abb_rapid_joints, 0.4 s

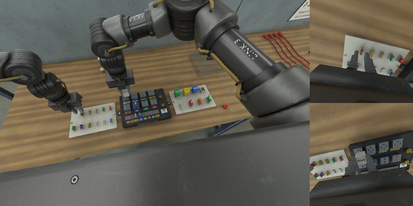R joints 98 -13 -109 80 -71 12 0, 472 78 101, -1 0 -100, 7 -100 0, 27. L joints 100 46 -124 120 -63 -6 -15, 430 322 50, 0 0 -100, 7 -100 0, 19. Torso joints 745. Base. Camera 114 -10 603, 47 -8 -88, -16 -99 0
T_ROB_R: MoveAbsJ [98.3,-13.2,-108.6,80.4,-71.2,11.7,0.3], vmax, fine, tool0;
T_ROB_R: g_MoveTo 26.7;
T_ROB_L: MoveAbsJ [100.2,45.5,-124.1,119.7,-63.3,-6.5,-15.5], vmax, fine, tool0;
T_ROB_L: g_MoveTo 19.1;
Set_torso [745.5];
Set_base [0.0,0.0,0.0];

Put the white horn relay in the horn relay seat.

T_ROB_R: MoveAbsJ [96.6,-15.3,-109.8,77.4,-70.3,10.9,-0.4], vmax, fine, tool0;
T_ROB_R: g_MoveTo 0.1;
T_ROB_L: MoveAbsJ [100.2,45.7,-124.2,119.7,-63.2,-6.6,-15.7], vmax, fine, tool0;
